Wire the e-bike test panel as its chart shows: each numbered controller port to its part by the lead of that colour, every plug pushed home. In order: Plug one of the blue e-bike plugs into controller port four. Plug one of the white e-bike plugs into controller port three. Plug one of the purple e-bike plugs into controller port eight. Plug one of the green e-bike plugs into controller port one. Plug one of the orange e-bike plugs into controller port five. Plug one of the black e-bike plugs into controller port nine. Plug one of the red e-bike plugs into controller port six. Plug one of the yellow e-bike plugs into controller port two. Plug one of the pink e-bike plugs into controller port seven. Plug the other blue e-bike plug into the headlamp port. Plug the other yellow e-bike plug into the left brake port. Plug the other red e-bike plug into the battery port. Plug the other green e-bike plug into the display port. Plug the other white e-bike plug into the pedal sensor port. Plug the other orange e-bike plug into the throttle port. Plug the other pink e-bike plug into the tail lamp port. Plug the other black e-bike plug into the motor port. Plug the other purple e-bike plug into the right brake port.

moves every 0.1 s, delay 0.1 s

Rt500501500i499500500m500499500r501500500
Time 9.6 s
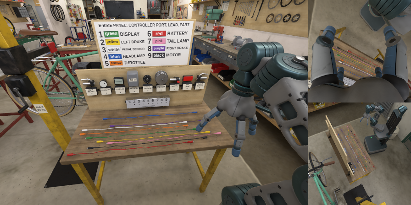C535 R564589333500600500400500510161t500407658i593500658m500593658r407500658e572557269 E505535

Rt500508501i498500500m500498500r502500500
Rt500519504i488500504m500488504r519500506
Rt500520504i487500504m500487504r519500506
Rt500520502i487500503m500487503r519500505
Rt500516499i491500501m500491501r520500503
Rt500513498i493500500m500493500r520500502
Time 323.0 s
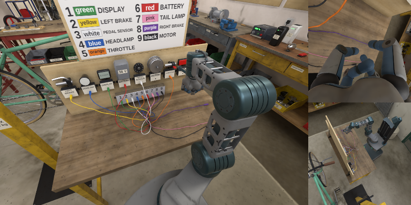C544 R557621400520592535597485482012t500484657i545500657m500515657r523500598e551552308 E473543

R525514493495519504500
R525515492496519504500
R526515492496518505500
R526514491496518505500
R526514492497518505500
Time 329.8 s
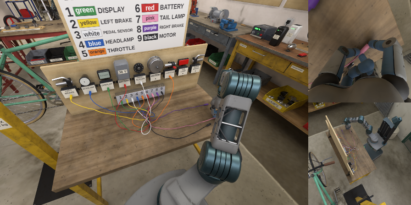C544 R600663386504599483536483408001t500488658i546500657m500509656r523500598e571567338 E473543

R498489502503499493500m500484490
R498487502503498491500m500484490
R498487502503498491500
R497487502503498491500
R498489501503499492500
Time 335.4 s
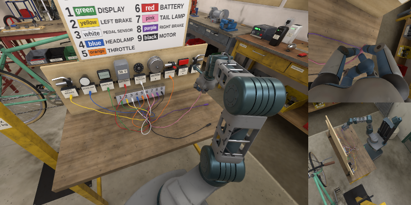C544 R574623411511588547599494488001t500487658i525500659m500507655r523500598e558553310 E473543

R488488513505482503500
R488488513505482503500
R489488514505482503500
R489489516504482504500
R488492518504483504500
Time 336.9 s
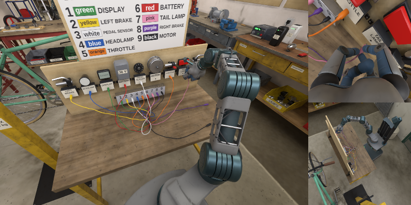C544 R557620439476581554591500541001t500487658i524500659m500507655r523500598e565563334 E473543

hold
hold
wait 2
R500500501501500501500
R500500502502499502500
R500501503503499502500
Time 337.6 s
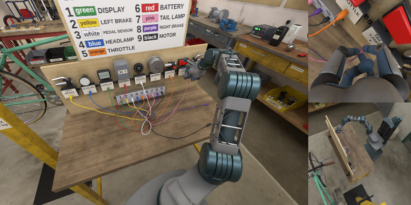C544 R557620439475580555591500541001t500487658i524500659m500507655r523500598e565563334 E473543

R499501503504499501500
R498501503504499501500
R499500502503499502500
R500500503503499502500
R500501503503499502500
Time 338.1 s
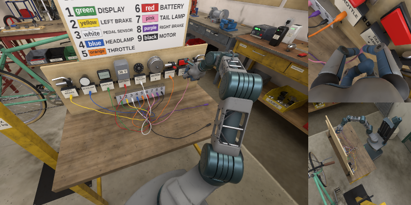C544 R556620441472575559591500542001t500487658i524500659m500507655r523500598e566563333 E473543

R499501503502499501500
R499501503502499501500
R498500503
R499500503
hold
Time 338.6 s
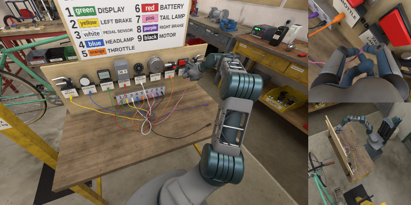C544 R556621443470573562590500544001t500487658i524500659m500507655r523500598e567564334 E473543

hold
hold
R498500503
R497500506
R497500507
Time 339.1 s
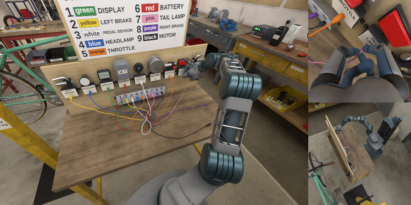C544 R556621443470573561590500544001t500487658i524500659m500507655r523500598e567564335 E473543

R497500508
R496501509
R495501510
R495501509
hold
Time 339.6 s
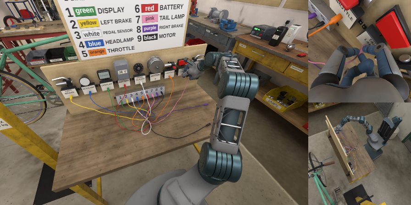C543 R555620446470573561590501544001t500487658i524500659m500507654r523500598e566565337 E473543

hold
hold
hold
hold
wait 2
R498500502
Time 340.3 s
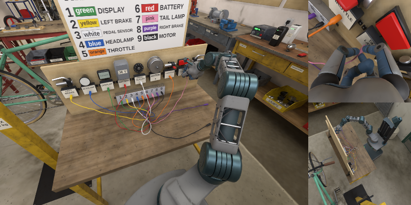C543 R555621446470573561590501544001t500487658i524500659m500507654r523500598e566565337 E473543

R499500498
R501500494
R502500491
R505500488
R506500489t500504498i498500499m500495497
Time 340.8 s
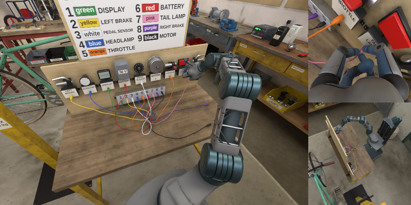C544 R555621443470573562590500544001t500488658i524500659m500508655r523500598e567564334 E473543

R505501491t500504498m500496498
Ri498500499
Ri498500499
Rm500496498
R501500498
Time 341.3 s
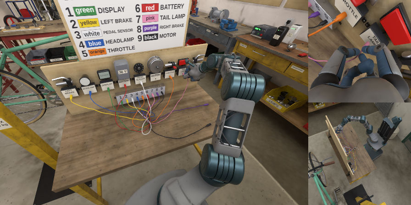C544 R557621441470572562590500544002t500488658i522500658m500509656r523500598e567563332 E473543

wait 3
R500500498t500501499i502500500m500502501
Rt500496500i507500499m500507502
hold
Ri508500499
R500500499i510500500
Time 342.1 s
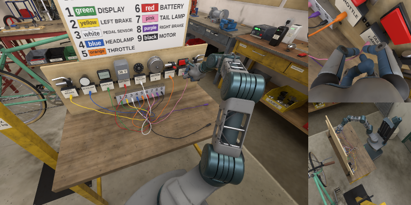C544 R556621441470573562590500543009t500486657i526500657m500513657r523500598e567563332 E473543

Ri511500501m500501500
Ri512500501
Ri511500501
Ri508500500
hold
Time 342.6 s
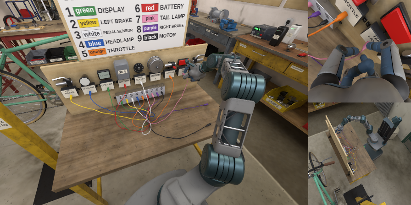C544 R556621440470573562590500544012t500484658i540500657m500516658r523500598e567563332 E473543

hold
hold
R502490494499501500500
R505481486499502499500
R509479474498506498500
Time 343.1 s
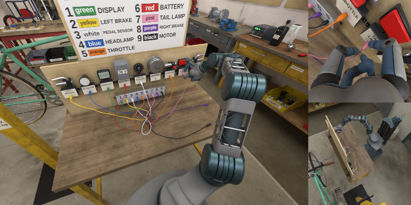C544 R557618439470573561590501543013t500484658i545500657m500516658r523500598e567562331 E473543

R511483464495511498500
R512490459493515498500
R512497459493516498500
R512502461492517498500e493491464
R512504463491517498500
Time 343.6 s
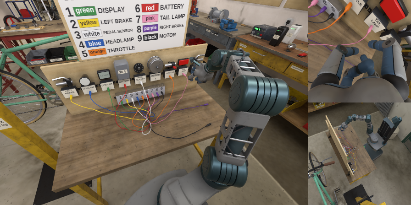C544 R563613420487579559598500521013t500484658i545500657m500516658r523500598e563554313 E473543

R511506465491517499500
R509508468492517499500
R508509471492517499500
R508511473491517500500
R507512475491517501500
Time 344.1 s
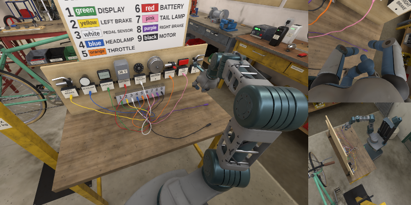C544 R569617402504587549600500491013t500484658i545500657m500516658r523500598e559552300 E473543

R507513476492517501500
R508512476492517501500
R508513477492517502500
R508513477492518503500
R508513476493518503500
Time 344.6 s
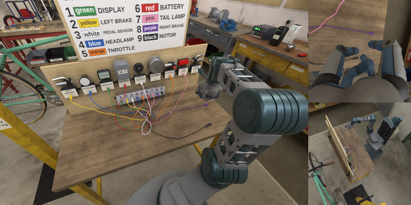C544 R573624389514593533592501460013t500484658i545500657m500516658r523500598e558551297 E473543

R507513478493517503500
R507515479493516504500
R506517482493516505500
R506519484494517505500
R505521487494517505500
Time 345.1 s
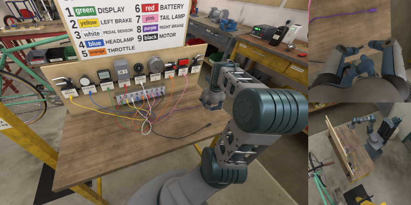C544 R577632377514597517575501434013t500484658i545500657m500516658r523500598e558551297 E473543

R505522489494517505500
R504524491495517506500
R503526492496516506500
R504530494497512505500e509504514
R503533496498508503500e509505515
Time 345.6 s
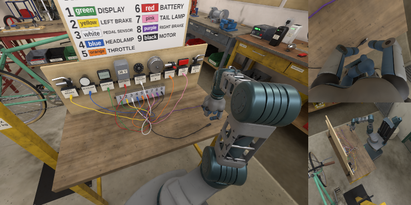C544 R579645372508600505552500415013t500484658i545500657m500516658r523500598e559552303 E473543

R502531498499504502500
R501525500
R501514501
hold
hold
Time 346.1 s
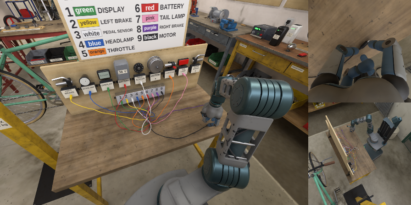C544 R580657371505600503547500412013t500484658i545500657m500516658r523500598e562554310 E473543

hold
hold
R500502501498500499500
R501505501495500499500
R501507502493500499500
R502507502492501499500
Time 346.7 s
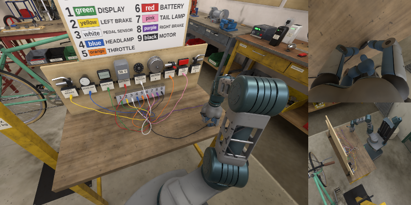C544 R580658372506600498547496412013t500484658i545500657m500516658r523500598e562554312 E473543

R501508502494500499500
R501510501496500499500
R501509500
R500507500
R500505500500500500500
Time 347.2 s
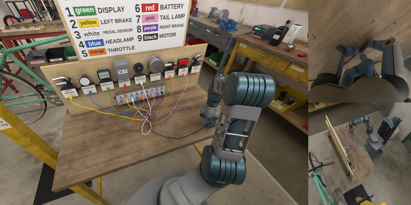C544 R581663372507599490547488413013t500484658i545500657m500516658r523500598e562557321 E473543

hold
hold
hold
Rt500502500m500497499
hold
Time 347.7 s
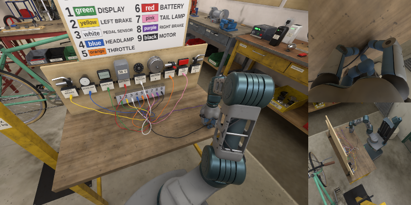C544 R581663372507599490547488413011t500485658i546500657m500515658r523500598e562557321 E473543

hold
Rt500502500m500497499
Rt500503500m500497499
hold
Rt500504499m500497499
Rt500505498m500497498
Rm500496498
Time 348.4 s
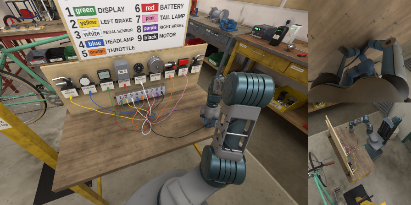C544 R581663372507599490547488413004t500489658i546500657m500511657r523500598e562557321 E473543

Rt500504498
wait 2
R500499500
R500497500
R499494500501500498500
R499491500503499495500
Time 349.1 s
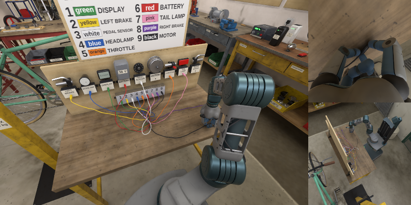C544 R581663372507599490547488413003t500490657i546500657m500511656r523500598e562557321 E473543

R498489500504499493500
R498487501504499492500
R497487501504499491500
R497488501504499491500
R498490501504499492500
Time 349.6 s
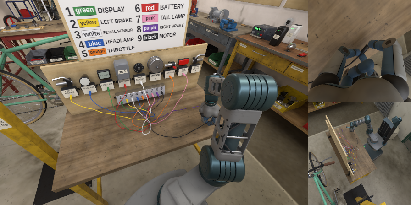C544 R580657372519598497547488412003t500490657i546500657m500511656r523500598e558554315 E473543

R499492500503499494500
R499495500502499496500
R499498500
hold
hold
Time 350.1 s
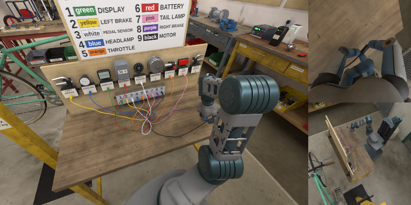C544 R580654373528596502547488413003t500490657i546500657m500511656r523500598e555553312 E473543

hold
Ri493500502
hold
Ri493500502
Ri493500502
Ri490500500
